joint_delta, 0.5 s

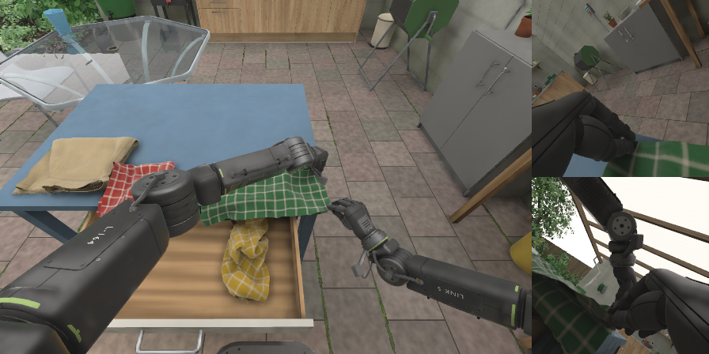R joints 24 60 -74 99 -111 -44 162, 480 -186 811, 73 47 -50, 41 27 87, 0, tips 13 38 105, 18 44 106, 4 38 105, -10 39 103, -23 40 92. L joints 66 -3 -85 56 42 -38 34, 609 -161 823, 14 -12 -98, -76 63 -18, 0, tips 12 -33 105, 21 -40 105, 3 -41 106, -10 -39 102, -23 -40 92. Torso joints 698. Base. Head 0 50. Camera 131 -2 1363, 64 0 -77, 0 -100 0

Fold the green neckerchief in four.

R498499499499499498500500t502517493i498488495m500496498r500500500l500500500 L499497500494505501496500t501483493i495509496m501506497r500500500l500500500 E499500
